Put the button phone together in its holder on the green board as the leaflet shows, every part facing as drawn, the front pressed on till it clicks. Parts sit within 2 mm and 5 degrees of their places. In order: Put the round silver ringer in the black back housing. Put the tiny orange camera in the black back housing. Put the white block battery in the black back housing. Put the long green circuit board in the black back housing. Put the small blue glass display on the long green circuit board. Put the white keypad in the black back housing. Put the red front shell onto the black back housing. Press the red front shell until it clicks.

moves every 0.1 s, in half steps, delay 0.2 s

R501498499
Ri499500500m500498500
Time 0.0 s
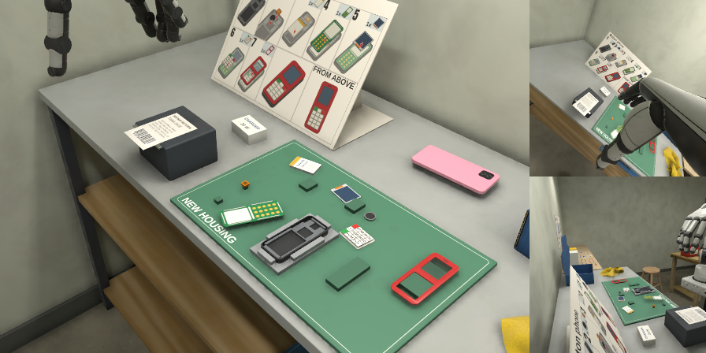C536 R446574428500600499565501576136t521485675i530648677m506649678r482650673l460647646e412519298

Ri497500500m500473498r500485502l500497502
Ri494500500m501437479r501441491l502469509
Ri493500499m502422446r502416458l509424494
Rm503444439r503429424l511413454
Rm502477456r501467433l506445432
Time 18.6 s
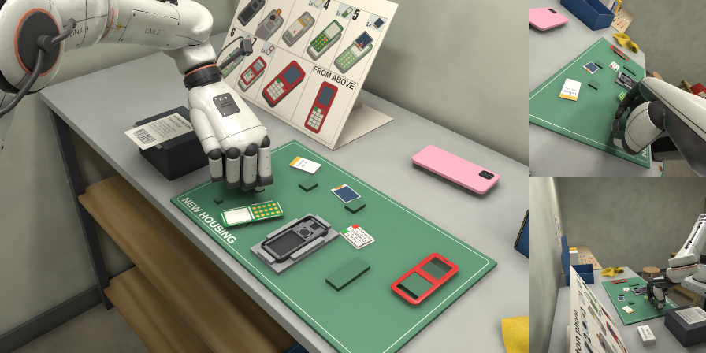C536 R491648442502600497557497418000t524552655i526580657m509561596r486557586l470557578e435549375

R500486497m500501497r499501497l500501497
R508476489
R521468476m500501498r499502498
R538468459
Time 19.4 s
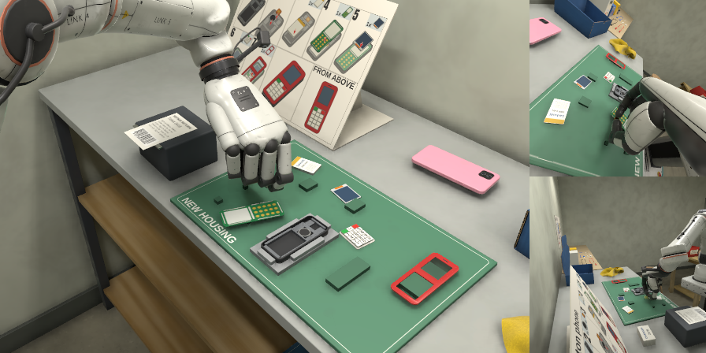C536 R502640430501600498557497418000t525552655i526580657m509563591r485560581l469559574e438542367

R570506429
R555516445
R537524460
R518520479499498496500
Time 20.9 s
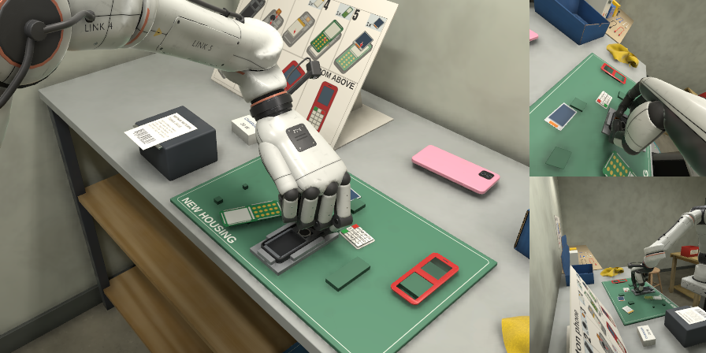C536 R520645413503600497558496418000t525552655i526580657m509563591r485560581l469559574e444538359

R499498499500498500500
R499500499500496500500
R500502497500496500500
R500502497
hold
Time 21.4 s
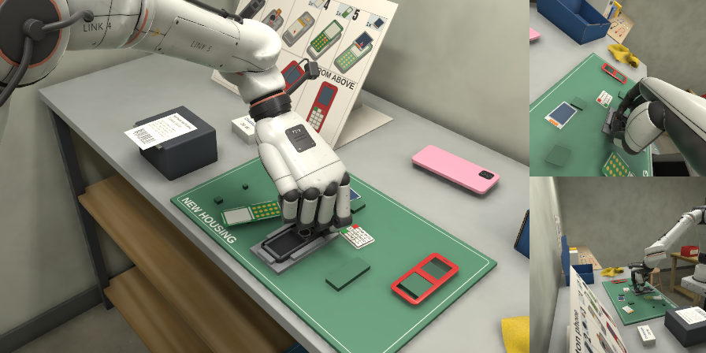C536 R520646413503600497559496420000t525552655i526580657m509563591r485560581l469559574e444538359

R499500499
hold
hold
Rt500503499i500497499
Rt500501500i500499500
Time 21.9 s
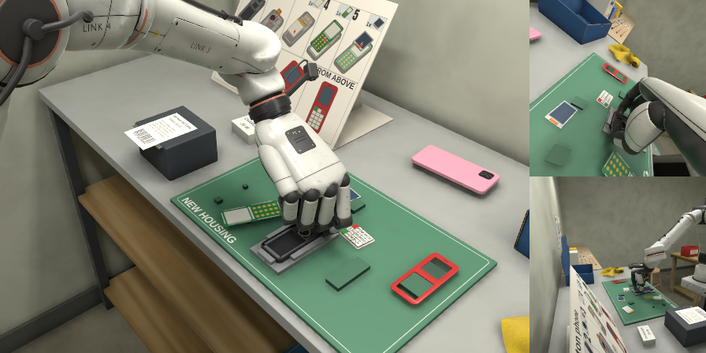C536 R520646413503600497559496420000t525552655i526580657m509563591r485560581l469559574e444538359

R500498497t500499500i500501500
R500490497
R500482500500498500500
R499480504501488499500t500496500i499504500m500499505r500498503l500499502
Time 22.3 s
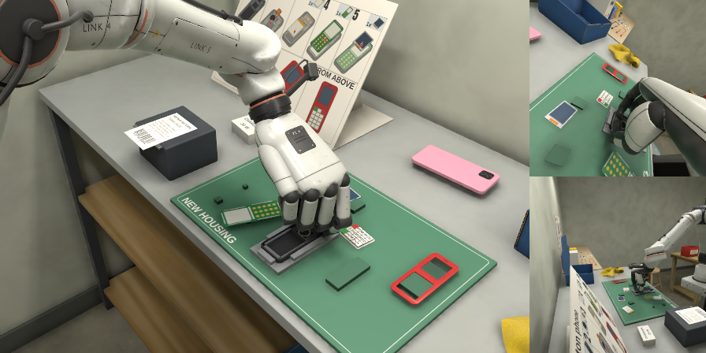C536 R520646413502600497559496420000t524552655i526580657m509563591r485560581l469559574e444538359

R499484507500476500500t500491500i499510500m500500508r500498506
R499488513500468500500t499486502i498514500m499500509r500499505l501496505
R500488523501462499500t500490501m500500503r500500503l501497505
R497488531501458499500t500495500m500499506r500500503l501498505
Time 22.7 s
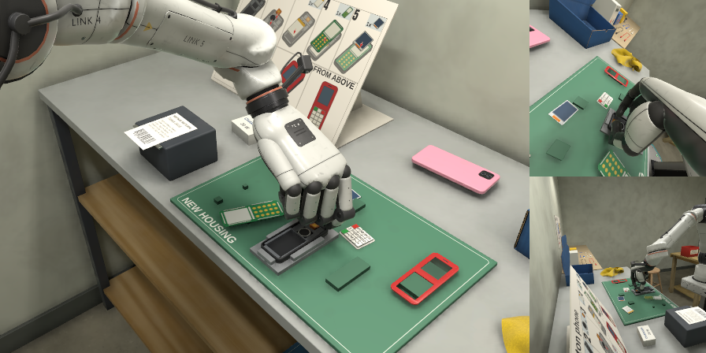C536 R520642414503600497569496428008t524546655i525587657m509562598r485558585l469558576e441535356

R499488538500454500500t500499498r500500503
R500492542500452500500r500500503l501500503
R499492547501448499500r500500503
R497494551501446499500r500500503l501500502
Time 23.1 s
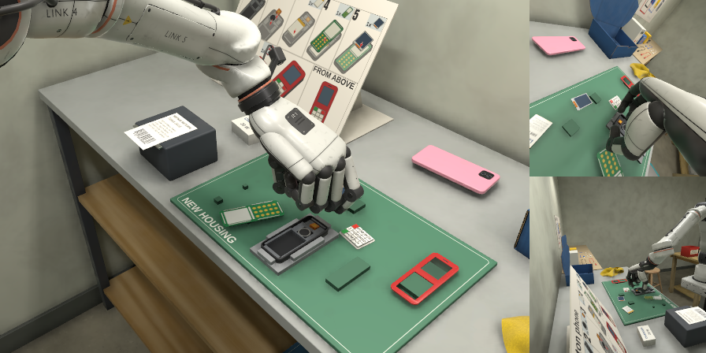C536 R520640422503600498589496454019t524538655i524595657m509561604r486558590l469555581e438532353

R497494554503444500500l500501502
R497496557503442500500r500499502
R499496555504442499500
R499500555504444499500
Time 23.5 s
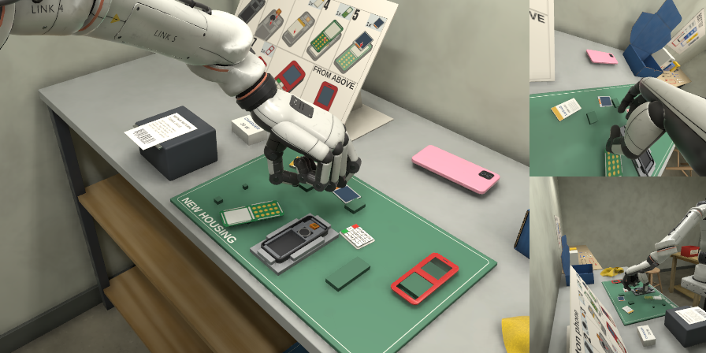C536 R519640433503600499600497493019t524538654i524595657m509561605r486558593l470555584e437531351

R500502554503444500500
R500504551503446500500
R499504550503446500500
R499504544504452501500
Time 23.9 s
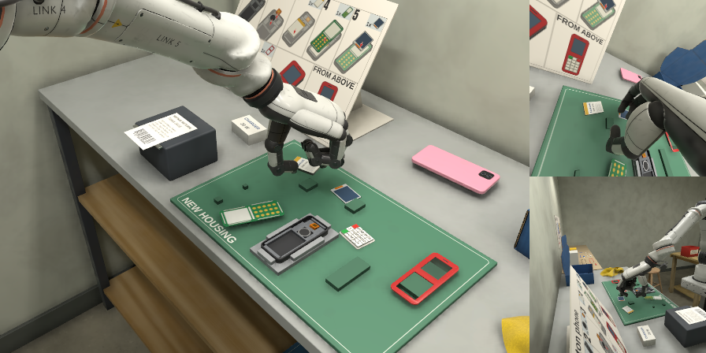C536 R519641447503600500591497541019t524538654i524595657m509561605r486557594l469556585e439531351

R500506537504456501500
R502508530503460500500
R503510525503462500500
R501512518504466501500
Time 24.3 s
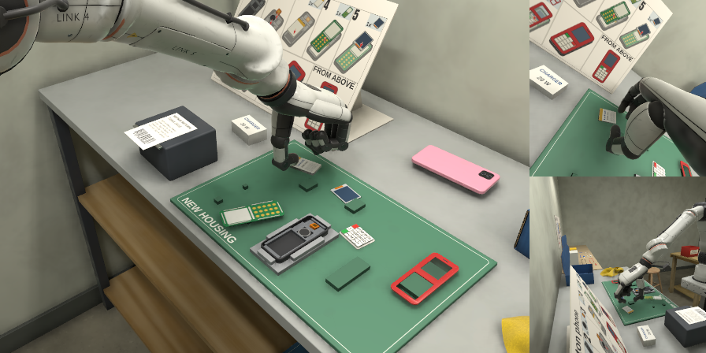C536 R518643456502600500575498567019t524538654i524595657m509561605r486557594l469556585e443534353

R501516513504470501500
R501510507504480501500
hold
R499498499503498500500
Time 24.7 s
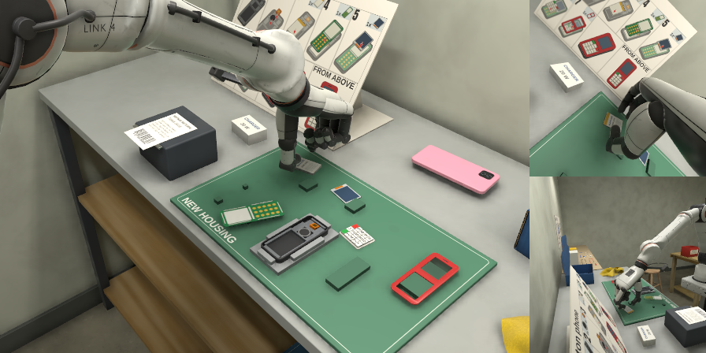C536 R519646460502600501556498583019t524538654i524595657m509561605r486557594l469556585e447536354

hold
Ri500499499
R501494496501508501500t501505500i501494499
R500486492499518501500i501495500
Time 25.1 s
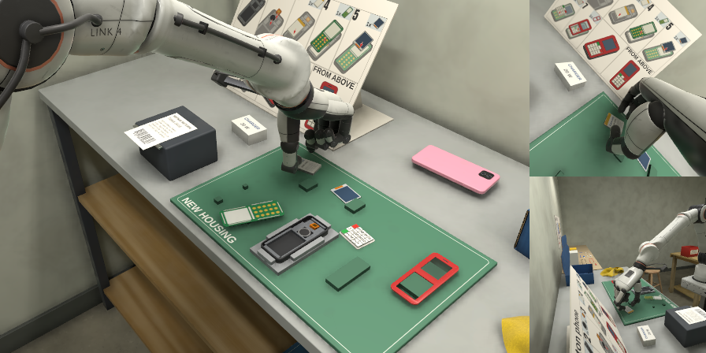C536 R519646460502600503555497584019t524538654i524595657m509561605r486557594l469556585e447536354

R499482484500528500500i500495500
R497484477500534500500t500502500i500495500
R498486470500536500500i500495500
R500486463499540499500t500502500i501495500
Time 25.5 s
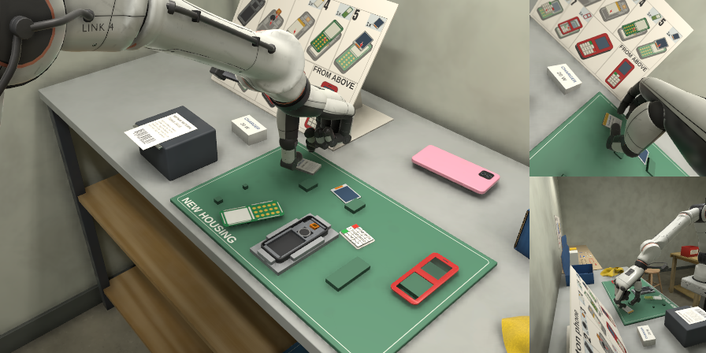C536 R519644458502600503567497574012t525543654i525590656m509561605r486557594l469556585e444534352

R498488456497544500500t500503500i501495500
R500490452497548500500t500504500i501495500
R500492446499552499500i500495500m499500501
R500494443499554499500t499504500i500495500
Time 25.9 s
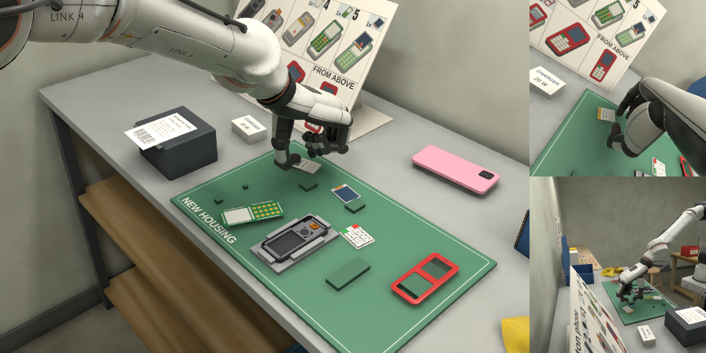C536 R518641450502600502586497550006t525545654i526583657m509561605r486557594l469556585e439531349

R500494441497554500500t499504500i500495500
R500498438497556500500t500504500i501495500
R498500436497558500500t501504500i501495500
R498502439496556501500t500504500
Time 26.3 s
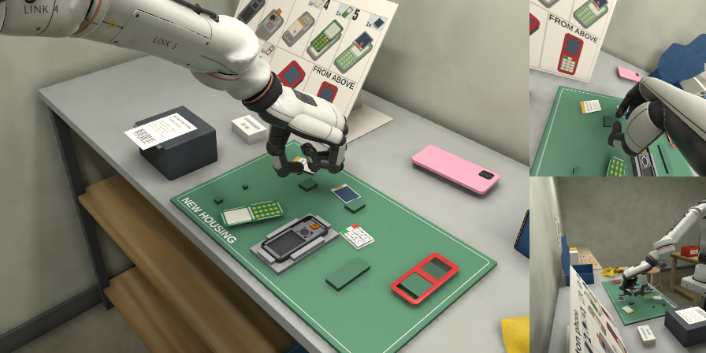C536 R519640438503600502599497512000t524550654i526578657m509561605r486557594l469556585e436529348

R500502441496554501500t500504500m500501500
R498504442496552501500t500504500
R498506445496552501500t500504500
R498508451497550500500t500505500
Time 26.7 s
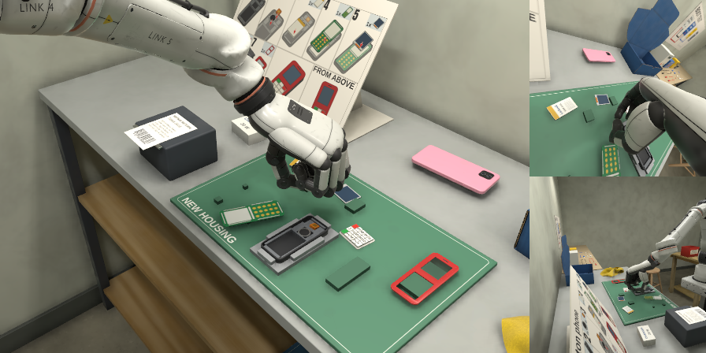C536 R518640425503600501596497471000t524555655i527575657m509561605r486557594l469556585e436530349

R498508456497548500500t500501499i500497498r500500499l501500499
R500510460497544503500t500501499i500496498m500500496r500501496l501500497
R501512470497538503500r500500496l501501496
R499514479499534501500m500500495r500500496
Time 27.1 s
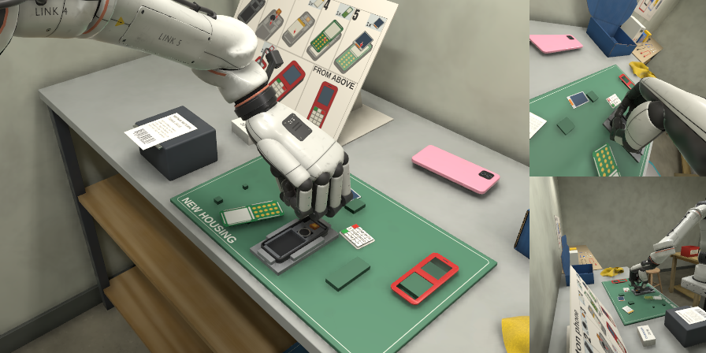C536 R518642415503600499579497439000t524557655i527575657m509562605r486557593l470556584e439532352

R499512487499526501500t501502499m500500496r500501496l500501497
Rm500500496l500501497
hold
hold
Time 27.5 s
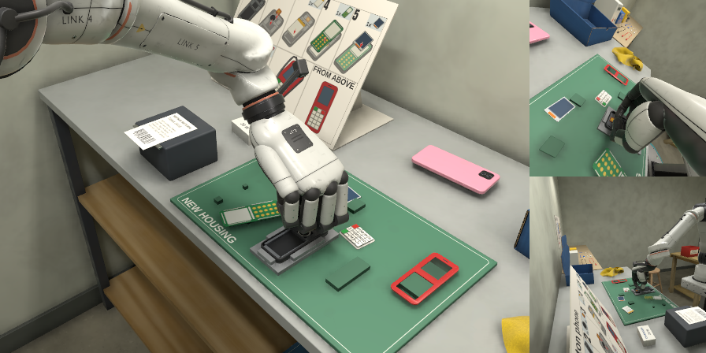C536 R518644411502600498564498423000t524556655i527574657m509562599r486558588l470557580e442535356

R499500499i501498499r500500499
R500502497
R500504497t500501499
R500504497i500499499
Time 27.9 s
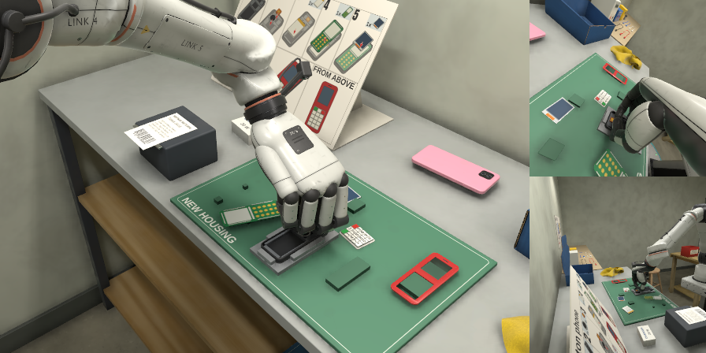C536 R518645411502600498564497423000t525556655i527574657m509562597r486558586l469557578e442535356

R499504499
R499504499
hold
R500502497
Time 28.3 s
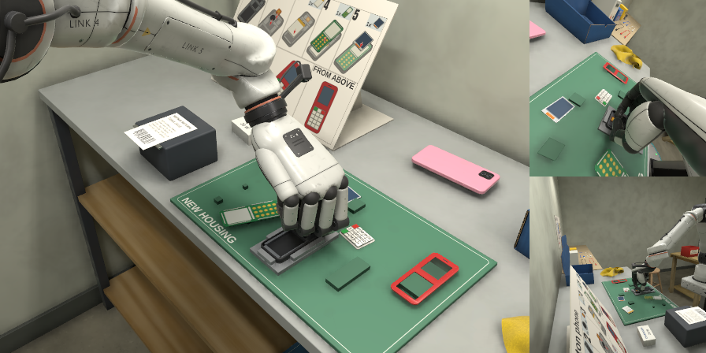C536 R518646411501600498564497423000t524556654i527574657m509562597r486558586l469557578e442536356

R501502499
R500498497t500502499i500498499
R499498499t500503499i500497499m500501498r500501498l501500499
Rm500501496r500501497l501501497
Rt501504499l500501497
Rm500500497r499501497
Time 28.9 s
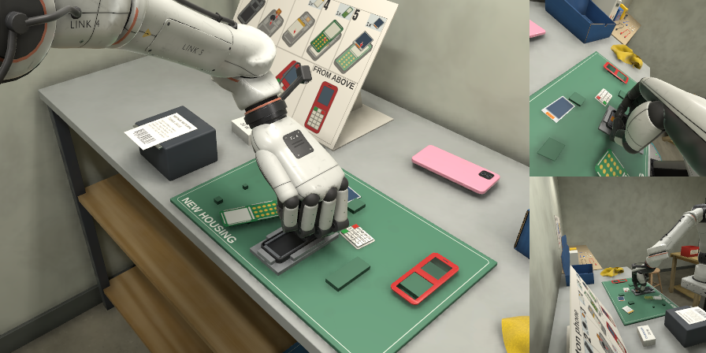C536 R518646411502600498564497423000t524556654i527573656m509563596r486558585l470557577e442536356

Ri501497498l500500499
Rr500501498
Rt500503499i500497499m500500499r500501499l501500499
Rt500501499i500499499m500500501r500500501l501500501
R501500499m500500503r500499503l501499502
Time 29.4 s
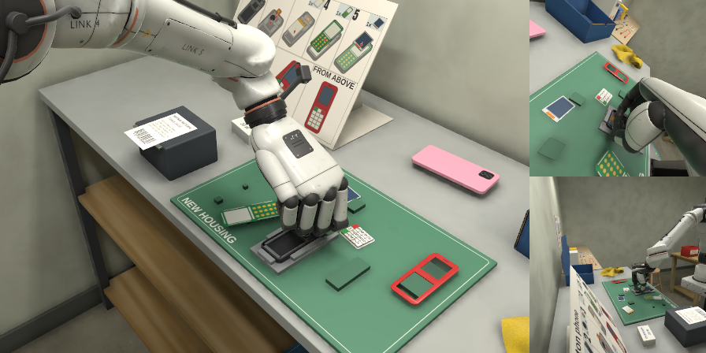C536 R518646411502600498564497423000t524557654i527573657m509563592r486560582l469558574e442536356

Rl500499503
Rm500500503r500500502
R500500500t501503499i501497499m500500501
Rm500500499r500501499l501500499
R500500500m500500497r500501498l501501498
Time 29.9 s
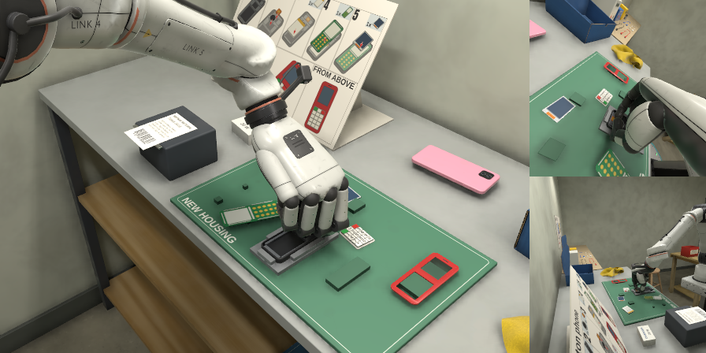C536 R518646411502600498564497423000t524556654i527574656m509563595r486559585l469557577e442536357

Rt501503499i500496499r500501497
Rl500501498
Rm500501499
hold
